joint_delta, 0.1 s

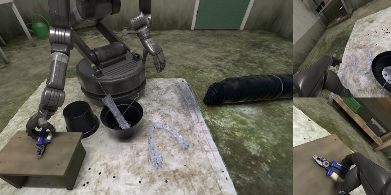R joints 25 14 30 62 -25 -69 101, 312 -572 202, -1 0 -100, -53 -85 1, 55, tips 15 12 125, 21 80 125, 4 83 125, -12 95 122, -27 80 109. L joints 25 3 -50 110 -28 -81 48, 435 -14 389, 0 0 -100, -100 0 0, 96, tips 15 12 123, 21 -106 124, 4 -106 125, -13 -107 122, -28 -104 102. Torso joints 20. Camera 927 -513 767, -55 52 -65, 69 72 -1

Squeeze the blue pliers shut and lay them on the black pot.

R491497504528505484489485t503527494i499476495m500492499r500499500l500495500
